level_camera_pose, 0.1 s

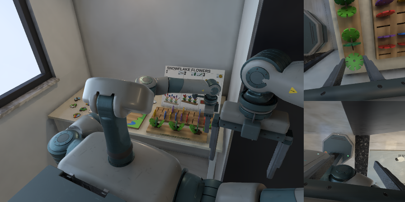R 206 424 346, 0 100 0, 90 0 -44, 128. L 276 754 876, 0 100 0, 31 0 95, 56. Base. Camera 845, -3 54 84, 100 5 0
R552606336500600500590500456128 L569688469500600500531500595056 B500500500

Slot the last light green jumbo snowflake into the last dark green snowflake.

R551606337500600500590500456128 L568689469500600500531500595046
